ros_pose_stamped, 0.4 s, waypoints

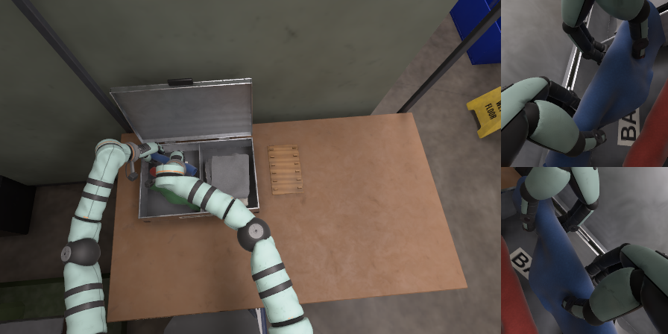R 669 77 937, 0 0 -100, 100 -3 0, 18, tips 18 27 104, 18 60 105, 3 55 105. L 712 161 930, 0 0 -100, -65 76 0, 12, tips 16 -28 104, 18 -56 106, 4 -49 105. Base. Camera 296 -136 1891, 34 -3 -94, -9 -100 0
right_pose: {position: {x: 0.6689, y: 0.0767, z: 0.9367}, orientation: {x: 0.717, y: 0.697, z: 0.000, w: 0.001}}
right_gripper: {position: 0.0175}
right_thumb: {thumb_x: 0.0179, thumb_y: 0.0274, thumb_z: 0.1035}
right_index: {index_x: 0.0176, index_y: 0.0602, index_z: 0.1052}
right_middle: {middle_x: 0.0028, middle_y: 0.0549, middle_z: 0.1049}
left_pose: {position: {x: 0.7116, y: 0.1614, z: 0.9298}, orientation: {x: 0.345, y: -0.939, z: 0.001, w: 0.002}}
left_gripper: {position: 0.0117}
left_thumb: {thumb_x: 0.0164, thumb_y: -0.0278, thumb_z: 0.1043}
left_index: {index_x: 0.0180, index_y: -0.0556, index_z: 0.1059}
left_middle: {middle_x: 0.0038, middle_y: -0.0485, middle_z: 0.1050}
base: {forward: 0.0000, left: 0.0000, turn_left: 0.000}

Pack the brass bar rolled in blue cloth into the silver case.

right_pose: {position: {x: 0.6739, y: 0.0753, z: 0.9101}, orientation: {x: 0.706, y: 0.708, z: -0.005, w: -0.006}}
right_gripper: {position: 0.0029}
right_thumb: {thumb_x: 0.0160, thumb_y: 0.0527, thumb_z: 0.0922}
right_index: {index_x: 0.0175, index_y: 0.0423, index_z: 0.0995}
right_middle: {middle_x: 0.0036, middle_y: 0.0436, middle_z: 0.1005}
left_pose: {position: {x: 0.7138, y: 0.1622, z: 0.9046}, orientation: {x: 0.357, y: -0.934, z: -0.008, w: 0.002}}
left_gripper: {position: 0.0000}
left_thumb: {thumb_x: 0.0133, thumb_y: -0.0335, thumb_z: 0.1029}
left_index: {index_x: 0.0180, index_y: -0.0483, index_z: 0.1045}
left_middle: {middle_x: 0.0038, middle_y: -0.0476, middle_z: 0.1045}
